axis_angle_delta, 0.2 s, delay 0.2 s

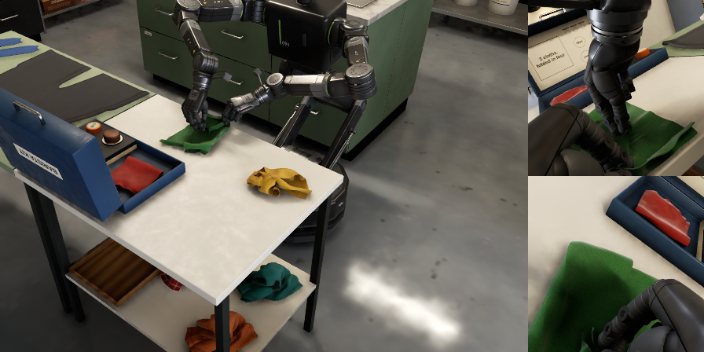R 621 -43 22, -9 11 -99, 99 9 -8, 0, tips 15 37 125, 24 51 126, 6 51 125, -10 40 66, -22 39 60. L 536 2 27, 27 -41 -87, -87 28 -41, 0, tips 17 -40 125, 24 -51 126, 6 -51 126, -10 -43 55, -22 -42 51. Base. Camera 1798 1052 1044, -65 -45 -61, -59 81 3

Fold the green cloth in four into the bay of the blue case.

right position: 0.2 0.0 0.0; rotation: -0.18 -0.96 -0.21 0.1; thumb: 0.0 0.9 0.0; index: -0.1 -0.4 -0.1; middle: 0.0 -0.4 0.0; ring: 0.0 0.0 -0.1; little: 0.0 0.0 0.0
left position: 0.0 0.0 0.0; thumb: -0.1 -1.2 -0.4; index: -0.3 0.8 -0.3; middle: 0.0 0.5 -0.3; ring: 0.0 0.0 0.0; little: 0.1 0.1 0.1
